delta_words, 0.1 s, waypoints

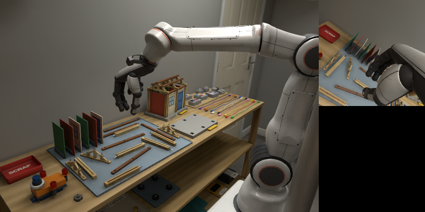R -102 334 830, 0 100 0, -73 0 69, 30, tips 21 41 177, 34 92 178, 9 92 178, -14 57 94, -30 56 85. Base. Camera 616, 1 36 93, 100 -4 0

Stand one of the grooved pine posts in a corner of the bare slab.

R left 15 down 39 away 40 tipaway 0 close 1t500500500i500500500m500500500r500500500l500500500 B500500500
